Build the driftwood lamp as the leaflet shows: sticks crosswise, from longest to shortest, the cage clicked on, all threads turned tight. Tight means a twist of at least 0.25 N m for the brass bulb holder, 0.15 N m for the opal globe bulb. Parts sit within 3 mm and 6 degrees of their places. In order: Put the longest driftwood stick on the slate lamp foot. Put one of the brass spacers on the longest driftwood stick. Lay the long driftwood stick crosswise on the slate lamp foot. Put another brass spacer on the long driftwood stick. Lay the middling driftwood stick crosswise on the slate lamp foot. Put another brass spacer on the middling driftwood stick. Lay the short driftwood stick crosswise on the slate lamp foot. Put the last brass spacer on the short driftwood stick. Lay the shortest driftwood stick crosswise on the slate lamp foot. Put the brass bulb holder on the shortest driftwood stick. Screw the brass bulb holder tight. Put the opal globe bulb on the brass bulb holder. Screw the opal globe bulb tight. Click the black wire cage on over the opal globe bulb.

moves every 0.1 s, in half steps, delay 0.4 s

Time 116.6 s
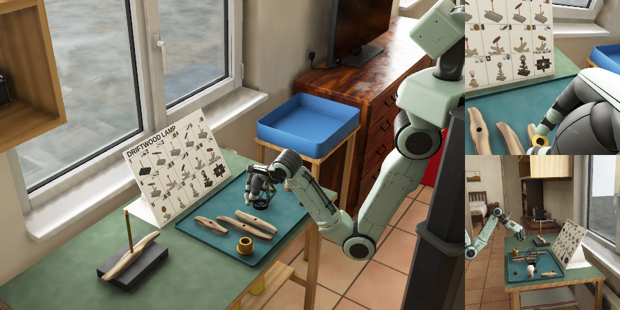C531 R510759601465594496489500599005t520540649i521574650m508554576r486552567e596769561

R404468464
R404468464
R404468464501498502500
R405466466
R403466467
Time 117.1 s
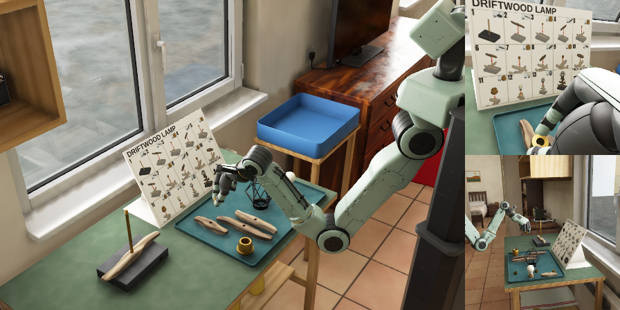C531 R487751590465593493480500598005t520540649i521574650m508554576r486552567e573760559

R403468467
R402468465
R405468466
R410468466
R417472471
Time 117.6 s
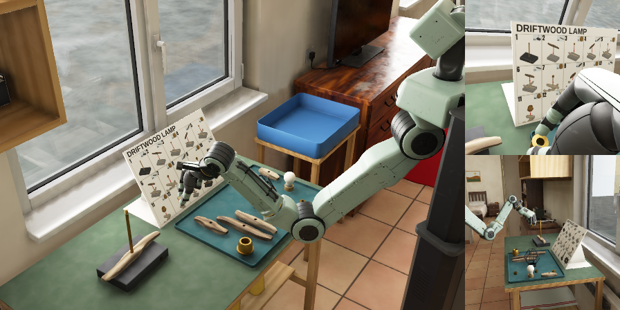C531 R458741579466594493479500598005t520540649i521574650m508554576r486552567e553745555

R437480478
R461486488
R484492495
hold
Rt502511497i502487496
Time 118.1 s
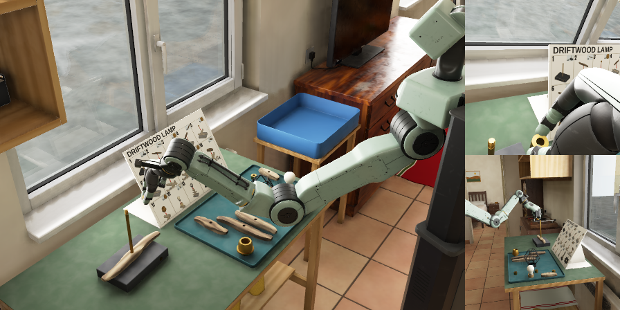C531 R432733570466594493479500598005t520540649i521574650m508554576r486552567e536725550

Rt501507498i501492497
R498502501t501505499i501493498
R492504498
R483506494i501494498m500500501r500500501
R476508490
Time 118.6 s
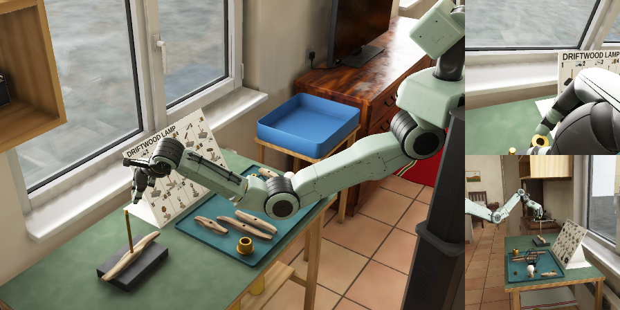C531 R427731568465593493479500598005t520540649i521574650m508554576r486552567e533720549

R472510491
R477514492t501509497i501492498
R484516493t500510497i501491498
R491514496t500508498i501492498m500500499r500500499
R496510497t500506498i501493498
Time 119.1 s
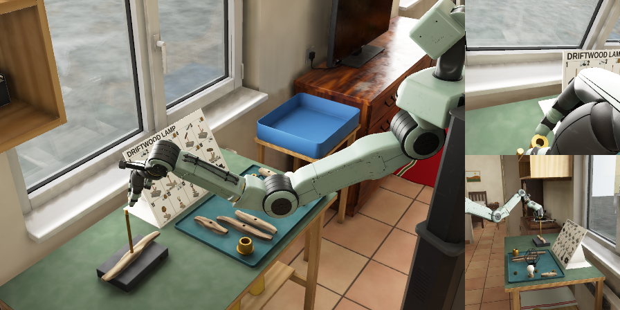C531 R424732567465593493479500598006t520539649i521574650m508554576r486552568e532717548

R500510500
R500512500m500500501r500500501
R500512500
R500510500
hold
